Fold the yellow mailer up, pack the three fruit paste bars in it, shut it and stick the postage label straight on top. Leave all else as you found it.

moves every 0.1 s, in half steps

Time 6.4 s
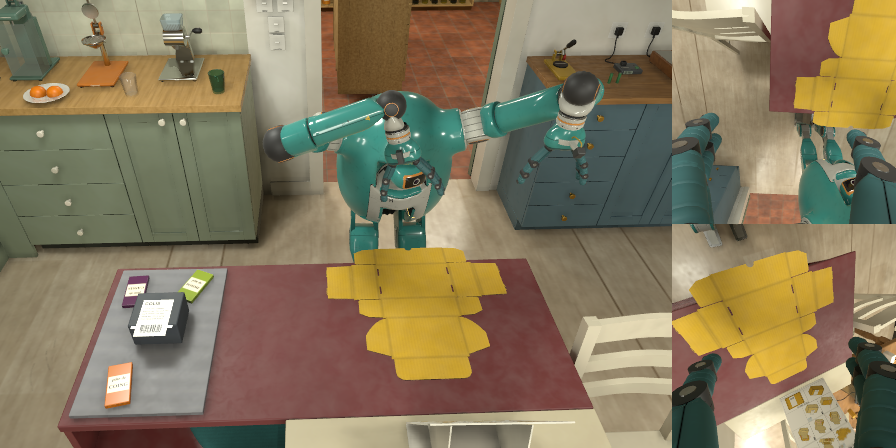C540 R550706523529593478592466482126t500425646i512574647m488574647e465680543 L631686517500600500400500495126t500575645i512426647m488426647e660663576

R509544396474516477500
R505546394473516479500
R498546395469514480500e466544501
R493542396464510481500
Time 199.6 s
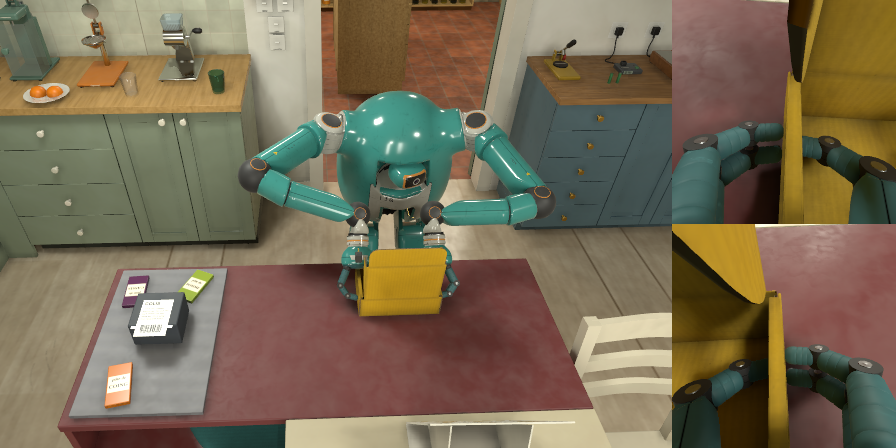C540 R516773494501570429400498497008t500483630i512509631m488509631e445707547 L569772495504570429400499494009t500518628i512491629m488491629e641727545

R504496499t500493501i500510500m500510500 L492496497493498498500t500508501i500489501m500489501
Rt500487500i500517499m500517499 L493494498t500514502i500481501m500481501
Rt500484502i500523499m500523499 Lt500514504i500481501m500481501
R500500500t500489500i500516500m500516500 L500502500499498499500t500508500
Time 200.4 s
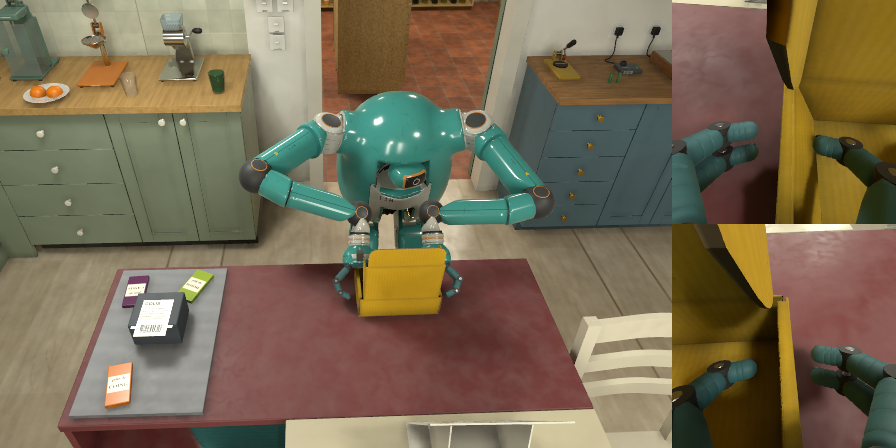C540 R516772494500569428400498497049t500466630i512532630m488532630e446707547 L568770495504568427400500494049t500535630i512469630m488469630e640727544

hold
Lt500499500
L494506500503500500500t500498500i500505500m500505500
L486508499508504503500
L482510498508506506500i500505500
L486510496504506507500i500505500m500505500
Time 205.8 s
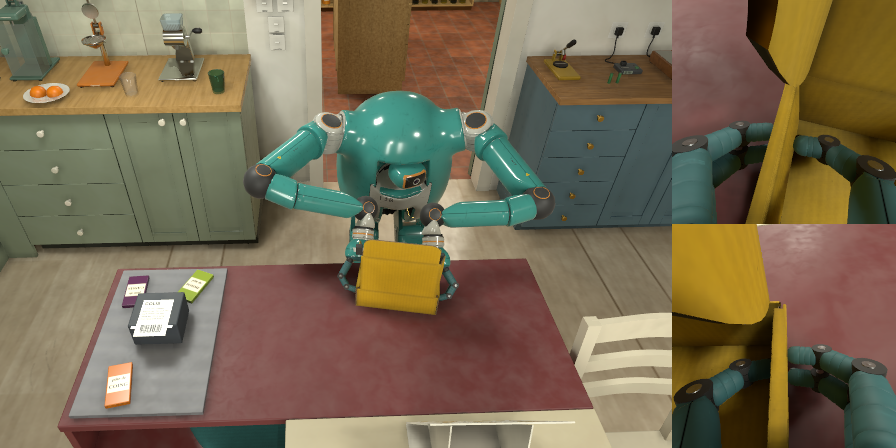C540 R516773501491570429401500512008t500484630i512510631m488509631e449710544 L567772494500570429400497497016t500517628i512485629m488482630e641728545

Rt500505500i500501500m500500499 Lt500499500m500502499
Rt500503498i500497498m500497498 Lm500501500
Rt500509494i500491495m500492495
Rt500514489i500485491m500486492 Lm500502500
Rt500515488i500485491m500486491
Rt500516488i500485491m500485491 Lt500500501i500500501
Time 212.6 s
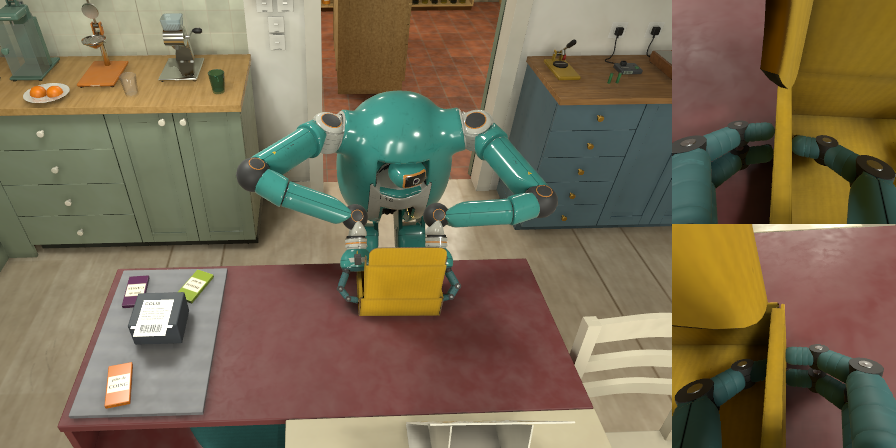C540 R516773492505570428400500494004t500486629i512508630m488507630e444708548 L568773494498572431400497500017t500517628i512482630m488482630e643727546

Lt500506501i500496501m500497501
hold
hold
L507526496
L504522496
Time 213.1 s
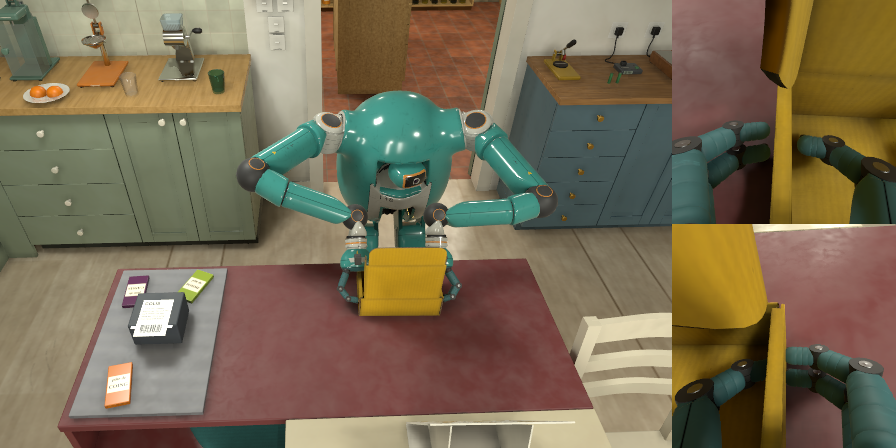C540 R516773492505570428400500494004t500486629i512508630m488507630e444708548 L568773494498572431400497500024t500521629i512479631m488480630e643727546

L504516496
L503510497490498498500
L503504497492498497500
L501500499
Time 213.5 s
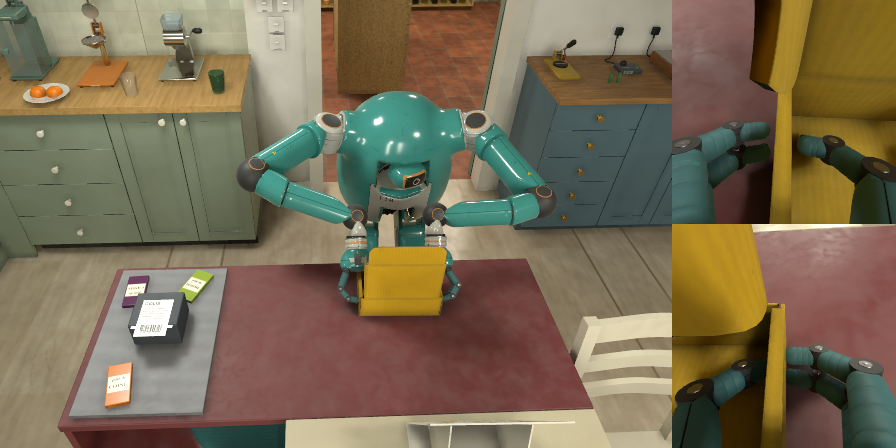C540 R516773492505570428400500494004t500486629i512508630m488507630e444708548 L568772494500571430400498499024t500521629i512479631m488480630e642727545

L501498499
hold
L500502500
hold
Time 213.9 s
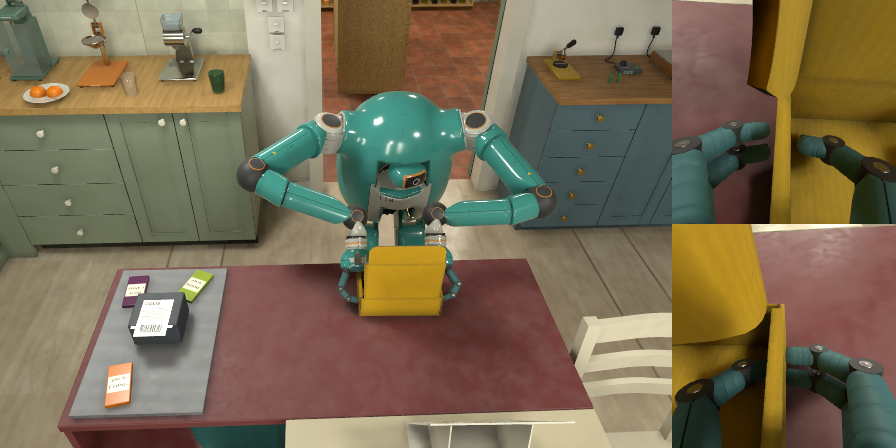C540 R516773492505570428400500494004t500486629i512508630m488507630e444707548 L568771494500570428400499499024t500521629i512479631m488480630e643727545

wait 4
L500506500
L501508499
hold
Rm500495498
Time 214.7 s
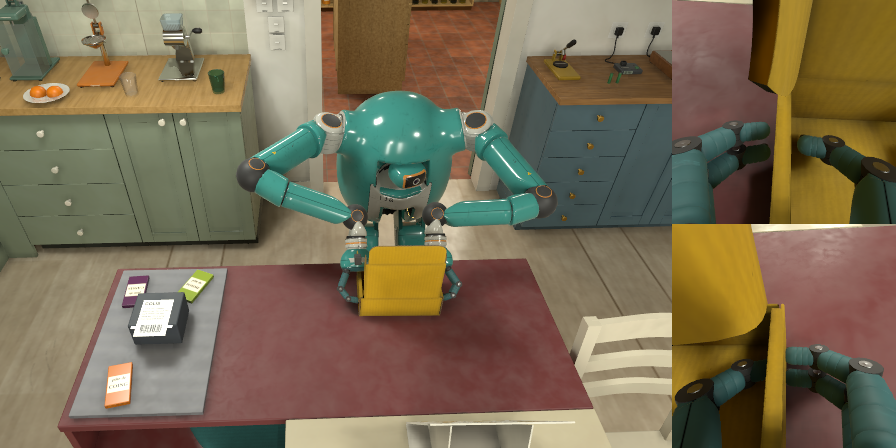C540 R516773492505570428400500494004t500486629i512508630m488507630e444707548 L568772494500570428400499499024t500521629i512479631m488480630e643727545

hold
Lt500504501i500497500m500496500
Lt500512501i500489500m500488500
Lt500512501i500489500
hold
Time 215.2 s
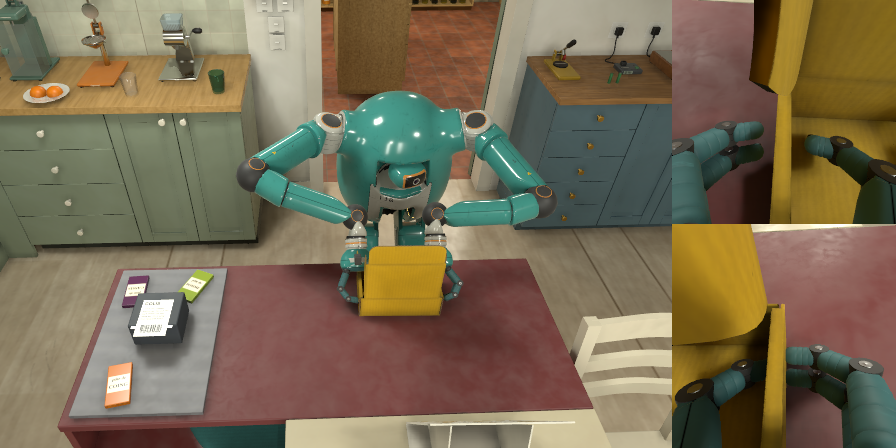C540 R516773492505570428400500494004t500486629i512508630m488507630e444707548 L568772494500570429400499499041t500530630i512472631m488472631e642727545

hold
hold
L500498503
L499472517504498499500
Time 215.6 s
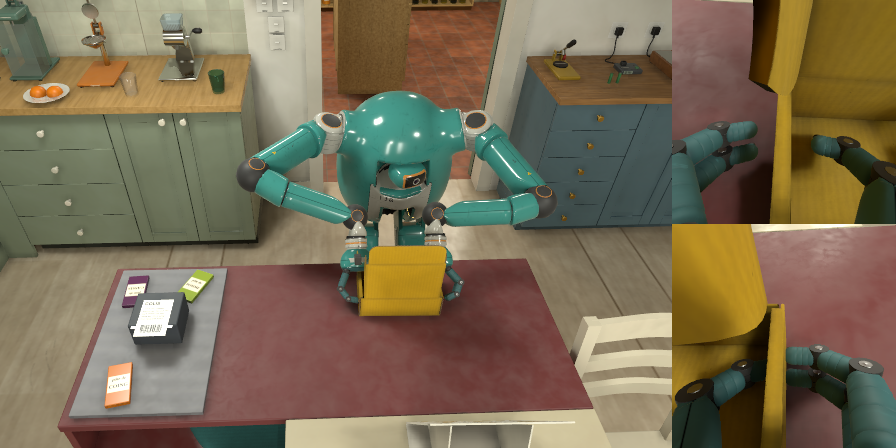C540 R516773492505570428400500494004t500486629i512508630m488507630e444707548 L568771494500570429400499499048t500534630i512468631m488468631e643727545

L500442533514498498500
L499434538526498499500t500500499
L499448535533498500500
L502456533537500502500
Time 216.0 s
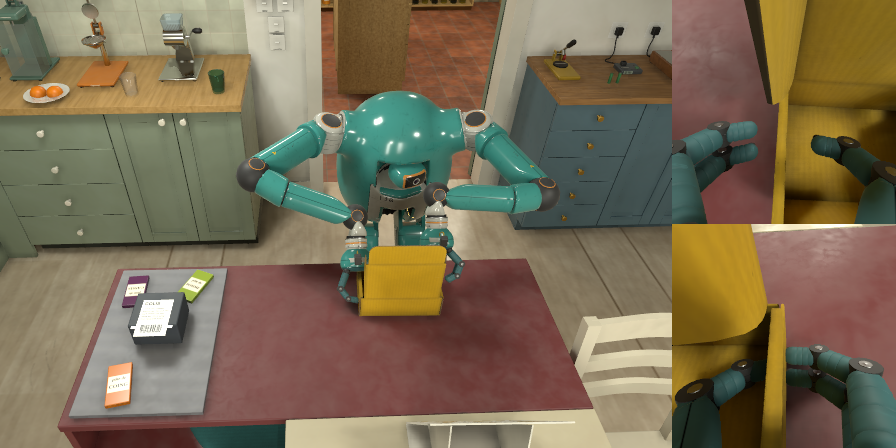C540 R516773492505570428400500494004t500486629i512508630m488507630e444707548 L568760502501581441400500497048t500533629i512468631m488468631e642719544

L507460532537502505500
L513460536536504511500
L520462538535506515500
L523464538535506515500
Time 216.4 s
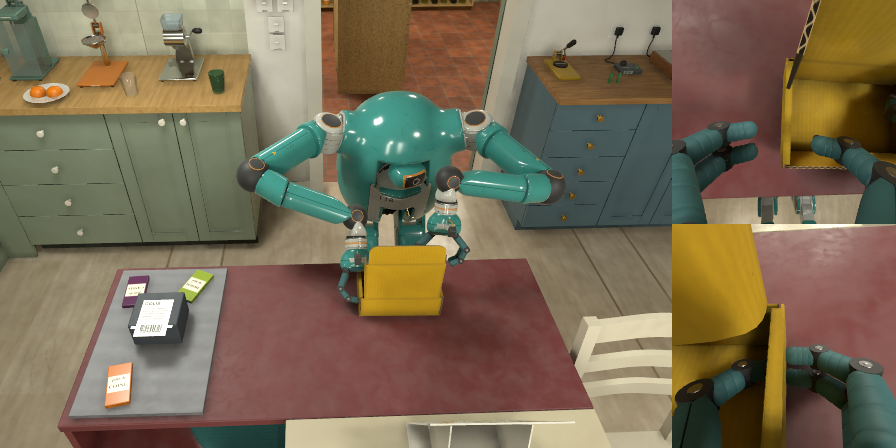C540 R516773492505570428400500494004t500486629i512508630m488507630e444707548 L571751510494593464400493500048t500534629i512468631m488468631e646714546

L522466537532504515500
L511478522519502510500
L505494506508502503500
hold
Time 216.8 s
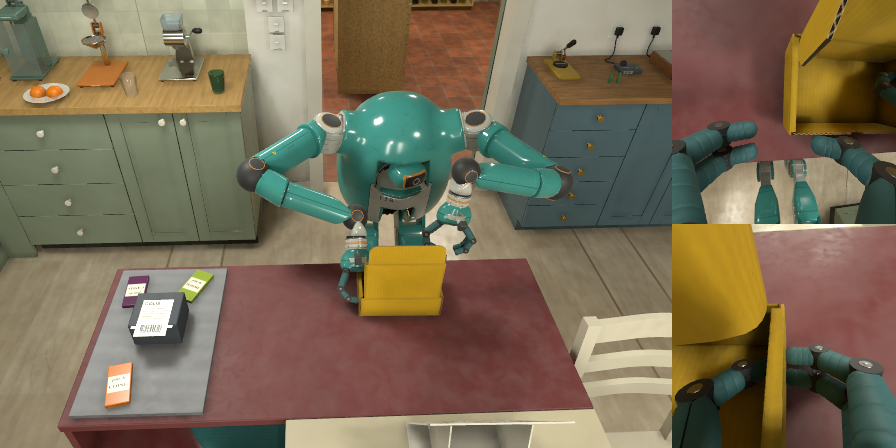C540 R516773492505570428400500494004t500486629i512508630m488507630e444707548 L574747516486597478401486501048t500533629i512468631m488468631e650713548

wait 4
L499500499
hold
hold
hold
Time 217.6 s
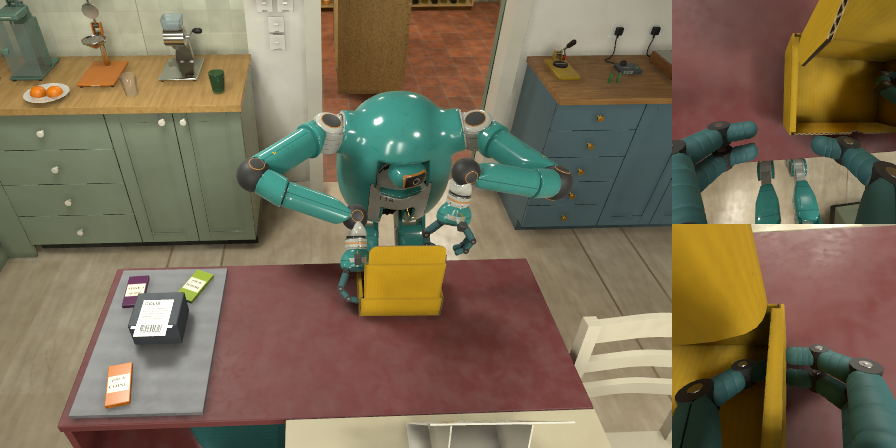C540 R516773492505570428400500494004t500486629i512508630m488507630e444707548 L574747516487597479401486501048t500533629i512468631m488468631e650713548

L513496491491512505500
L527490482482524510500
L534490478479528513500
L531490478479528513500
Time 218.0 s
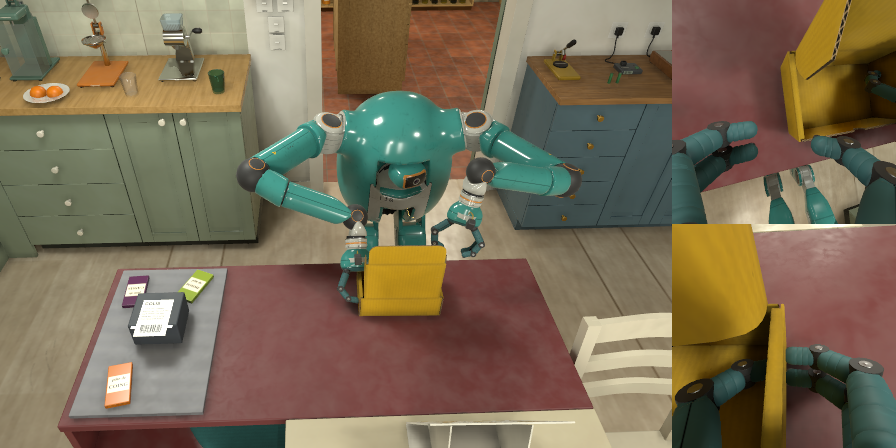C540 R516773492505570428400500494004t500486629i512508630m488507630e444707548 L579745512475592470404480519048t500534629i512468631m488468631e658714553

L528490478479530513500
L527490476479530513500e549508543
L524492473479530513500e546508542
L521494473479530513500e536514538
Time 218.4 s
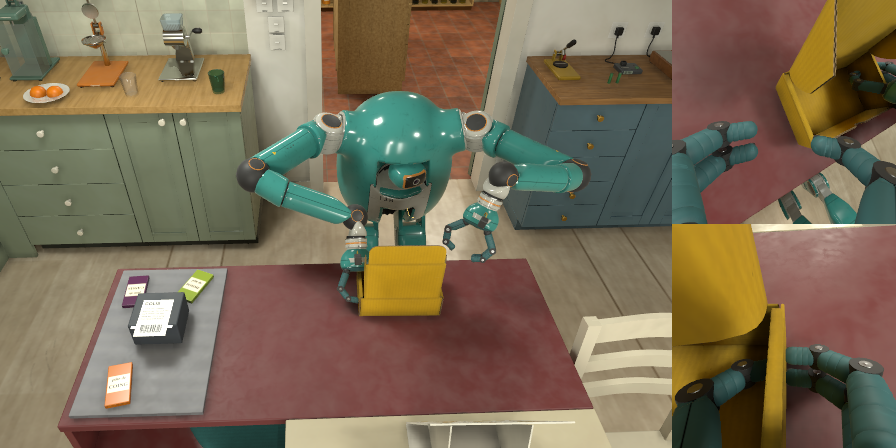C540 R516773492505570428400500494004t500486629i512508630m488507630e444708548 L583742508462585465411477540048t500534629i512468631m488468631e668716562

L516494470479530513500
L513496467479528513500
L509498465479528513500
L506500465479530513500
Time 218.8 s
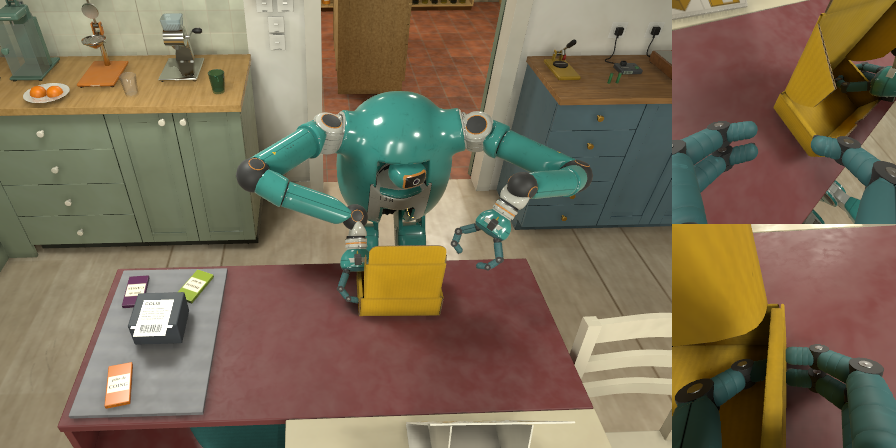C540 R516773492505570428400500494004t500486629i512508630m488507630e444708548 L586741501446575462425477561048t500534629i512468631m488468631e673721567

L502502463479530513500
L498502462479528513500
L495502461478528514500
L495504464478530514500
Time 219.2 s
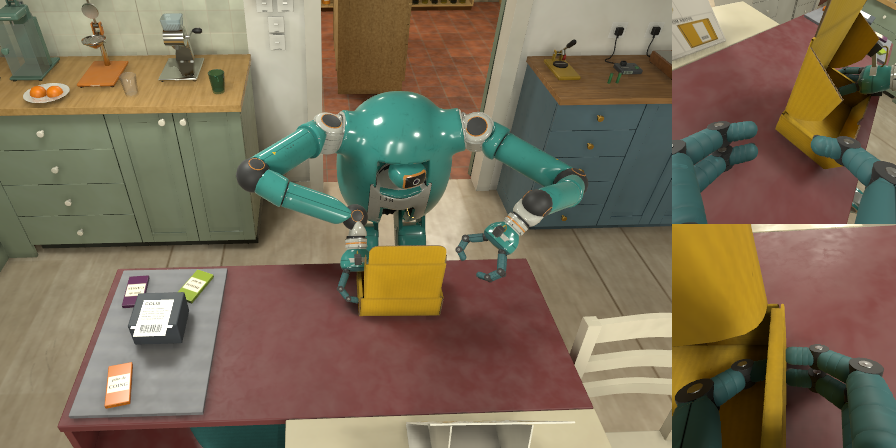C540 R516773492505570428400500494004t500486629i512508630m488507630e444708548 L585741492429562466445482581048t500534629i512468631m488468631e672728567

L489504470478530511500
L483502475478530511500
L474502480479530513500
L470502484479528513500
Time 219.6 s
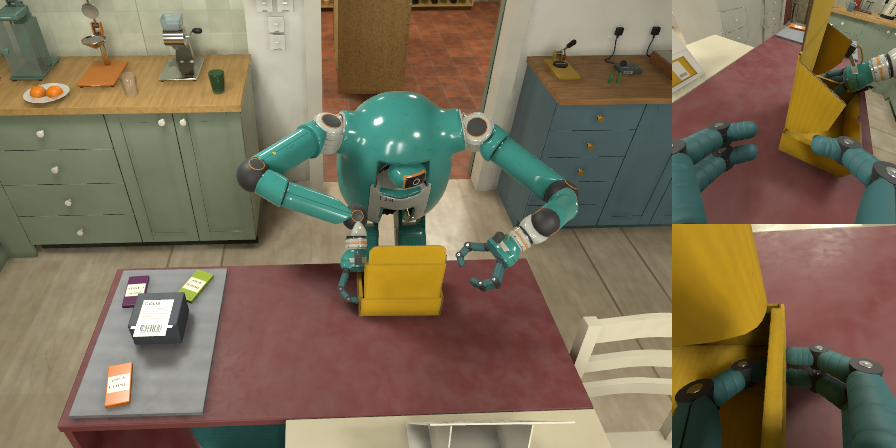C540 R516773492505570428400500494004t500486629i512508630m488507630e444708548 L581741488417550475466491594048t500534629i512468631m488468631e666736564

L467504490479528513500
L469504493481526512500
L479502495490516506500
L492500497496504501500
